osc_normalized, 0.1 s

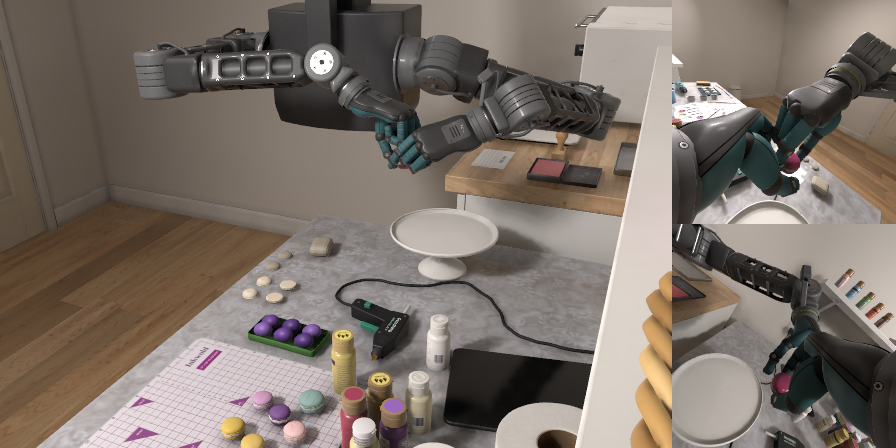R 341 269 247, 9 28 -96, 9 95 29, 17, tips 16 25 124, 15 69 125, 6 45 63, -10 43 56. L 347 276 247, -29 -66 -69, -86 49 -11, 32, tips 15 -14 124, 15 -79 126, 6 -44 74, -10 -40 66. Base. Camera 1382 612 637, -82 -38 -43, -41 91 -3

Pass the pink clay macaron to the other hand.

[0.000, 0.000, 0.000, 0.000, 0.000, 0.000, 0.98, 0.000, 0.000, 0.000, 0.000, 0.000, 0.000, 0.000, 0.000, 0.000, 0.000, 0.000, 0.000, 0.000, 0.000, 0.000, 0.000, 0.000, 0.000, 0.51, 0.000, 0.000, 0.000, 0.000, 0.000, 0.000, 0.000, 0.000, 0.000, 0.000, 0.000, 0.000, 0.000, 0.000, 0.000]
